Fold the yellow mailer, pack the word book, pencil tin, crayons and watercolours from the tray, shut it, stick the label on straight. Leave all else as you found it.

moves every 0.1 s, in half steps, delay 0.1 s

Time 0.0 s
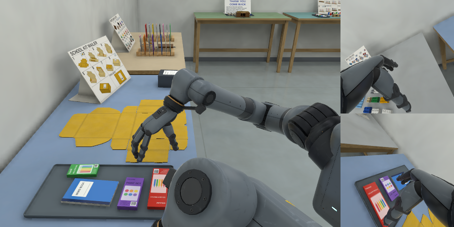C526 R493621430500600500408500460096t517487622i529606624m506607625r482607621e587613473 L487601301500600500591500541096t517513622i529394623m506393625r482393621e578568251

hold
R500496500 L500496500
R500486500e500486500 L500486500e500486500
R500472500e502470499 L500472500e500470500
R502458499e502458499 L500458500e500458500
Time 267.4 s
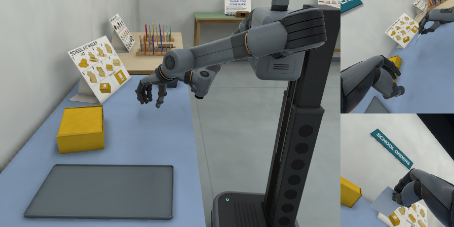C526 R481611562412547506453412503000t517539623i524551625m506551625r488546620e572603643 L484605487490599509575514435030t517477624i526430625m506430625r485429621e580532424

B567503547
R499500498 L499502498 B568503548
B567503546
B564503545
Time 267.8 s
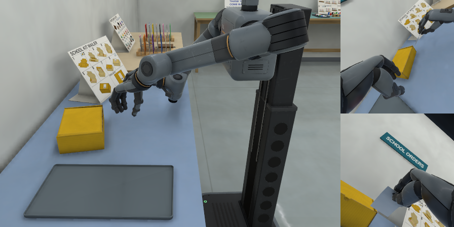C526 R451611543412547493453412497000t517539623i524551625m506551625r488546620e530603636 L464605469489599508583514447030t517477624i526430625m506430625r485429621e568532420

B560503542
Rt502513495i499491496m500496498r500501500 B554502537
B547502531
B539501526
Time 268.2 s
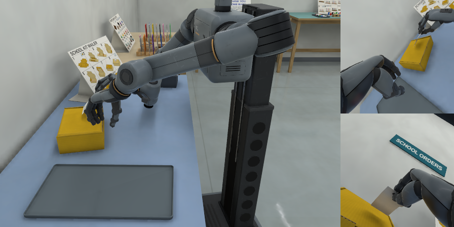C526 R427611522414547482454412491000t517539623i524551624m506551625r487546620e492603624 L449605451488599506590514458030t517477624i526430625m506430625r485429621e559532416

B530501521
L504496502 B520501513
R505496504 L502496503 B510500506
hold
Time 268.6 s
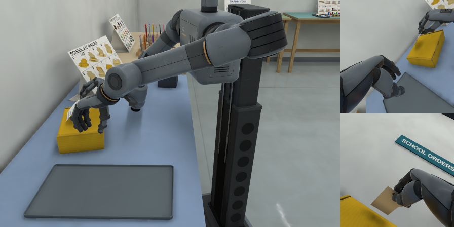C526 R417611512415547477454412488000t517539623i524551624m506551625r487547620e473603616 L443606442488599506592514463030t517477624i526430625m506430625r485429621e554532413

hold
L504498502
hold
hold
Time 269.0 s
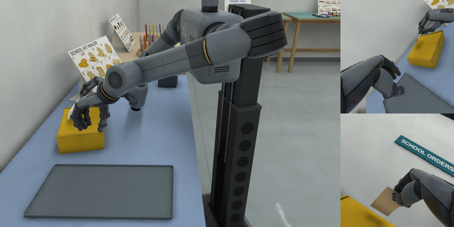C526 R417611513415547478454412488000t517539623i524551624m506551625r487547620e473603617 L443605443487599506592514462030t517477624i526430625m506430625r485429621e553532413

hold
hold
hold
hold
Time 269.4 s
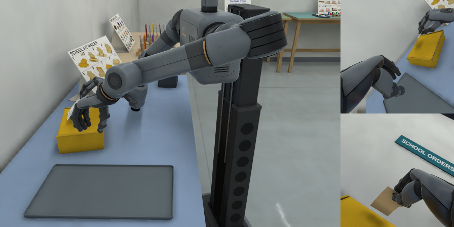C526 R417611513415547477454412488000t517539623i524551624m506551625r487547620e473603617 L443605443487599506592514463030t517477624i526430625m506430625r485429621e553532413

R488508508
R478516514503502501500
R481520515
R486520511501502502500
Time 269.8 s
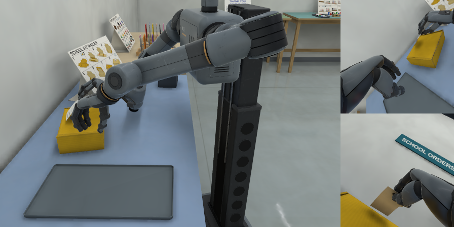C526 R414613514414547479455412488000t517539623i524551624m506551625r487547620e473603617 L443605443487599506592514463030t517477624i526430625m506430625r485429621e553532413

R494520506
R502520503
R509520504
R514522503
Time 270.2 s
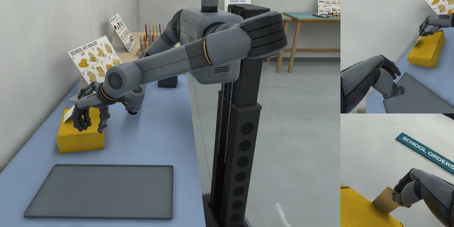C526 R414618516414546479455411488000t517539623i524551624m506551625r487547620e474603618 L443605443487599506592514463030t517477624i526430625m506430625r485429621e553532413

R518524503
R519526504
R517526504
R514524503e503504498
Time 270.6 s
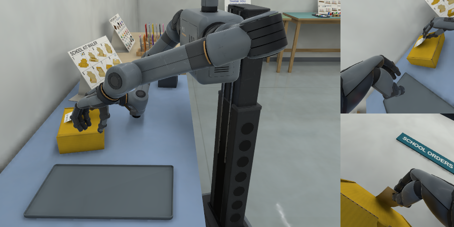C526 R417623517414546479455411488000t517539623i524551624m506551625r487547620e476605618 L443605443487599506592514463030t517477624i526430625m506430625r485429621e553532413

R508516502
hold
hold
hold
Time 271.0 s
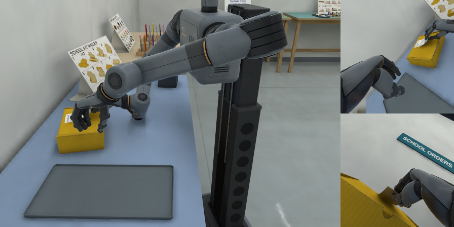C526 R419626517414546479455411488000t517539623i524551624m506551625r487547620e476606618 L443605443487599506592514463030t517477624i526430625m506430625r485429621e553532413

R494496499504502481500t501506498i500496498m500498499
R492494498509502461500t500499500i500499500m500499500
R492494498512500455500i500501500m500501500r500501500e495492508
R491494496512500455500t500498500i500502500m500502500r500502500
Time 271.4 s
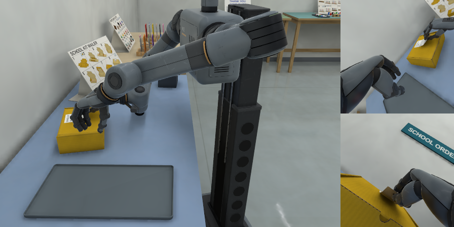C526 R418626517424563482439422485000t517538623i524552625m506552625r487547620e477606619 L443605443487599506592514463030t517477624i526430625m506430625r485429621e553532413

R488496496510500456500t500498500i500503500m500503500r500503500
R488500496510502456500t500497500i500503500m500503500r500504500
R486500497510502456500t500491500i501510500m500511499r499513501e477490482
R486502497512500455500t500483500i501513500m500514500r498518501e473484479
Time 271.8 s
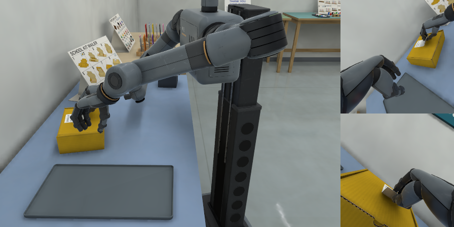C526 R416627516449585488417448479004t516535623i524555624m506555625r487551619e475604617 L443605443487599506592514463030t517477624i526430625m506430625r485429621e553532413

R486504497512500455500t501479500i501515501m500516500r499514501e472486475
R486506497510502456500t501482499i501511500r499510501e472488471
R486508497510502456500t500487499r499507500
R486510497512500455500
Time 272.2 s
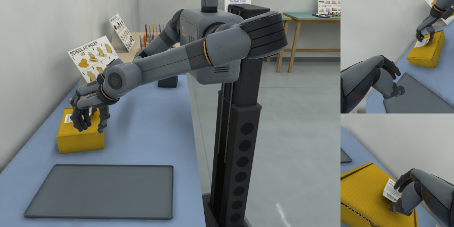C526 R414628516480598496405480477042t517513623i526571625m506572625r485569621e469601612 L443605443487599506592514463030t517477624i526430625m506430625r485429621e553532413

R491512496512500455500t500498500i500501500r500503500
R493512497511502458500t500501500
R497508499506502475500t500504501
R501504502502500492500t500503501i500499500m500498500r500496500
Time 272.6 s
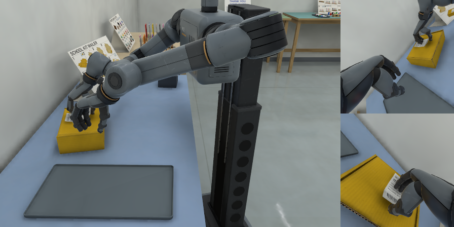C526 R413631515512599504404512477044t517512623i526572624m506572625r485573621e463599604 L443605443487599506592514463030t517477624i526430625m506430625r485429621e553532413

Rt500509500i500496499m500497499r501494500
Rt501514499i499492499m500495499
Rm500497499r500498500
R500504500t500506500i500502501m500503500r500504500
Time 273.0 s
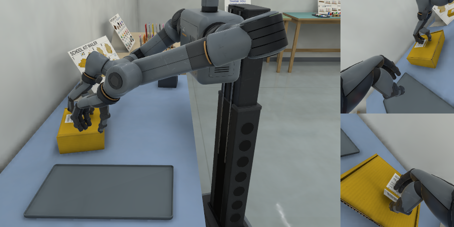C526 R413631516513599504404514476031t517520623i525566623m506569624r486567621e462598603 L443605443487599506592514463030t517477624i526430625m506430625r485429621e553532413

R501504502t500493501i501513502m500512501r499512501
R504506502499500503500t500486501i502519501m500516501r499514501
R504504502t500485500i502516500m500513500r499512500
R507504503499500503500t500486500i502517500m500510500r499508499
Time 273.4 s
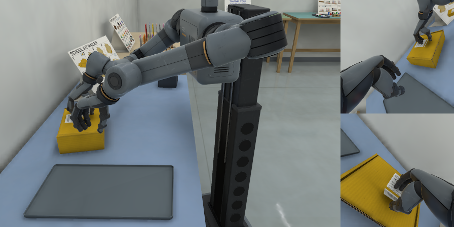C526 R414631516512599504404513476043t517517624i526574624m506579624r484580622e463599604 L443605443487599506592514463030t517477624i526430625m506430625r485429621e553532413

R509504504i501515500m500508501
R507506503501500502500t500498500i501512500
R504506502501500502500m500501501r500501500
R504506502t500502500
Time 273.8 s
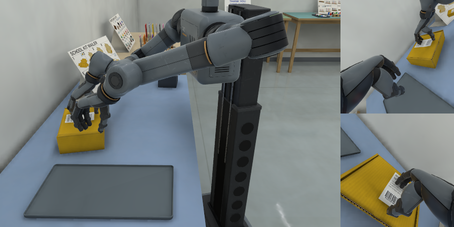C526 R415630516510599504404510476066t517506624i527589625m506588625r484586621e464599605 L443605443487599506592514463030t517477624i526430625m506430625r485429621e553532413

R506506501501502502500i500502500m500499500
R506506501
R504506502500500500500i500498500m500498500
R504506502i500496500m500498500
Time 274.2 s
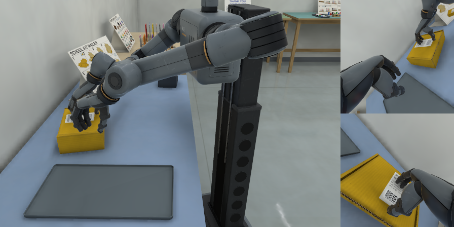C526 R416630516508600504403509476067t517507624i528593624m506588625r484586621e464600605 L443605443487599506592514463030t517477624i526430625m506430625r485429621e553532413

R503506501500500500500i499494500m500498500
R501506502i499494500m500498500
R501504502i499494500m500498500
Rm500498500
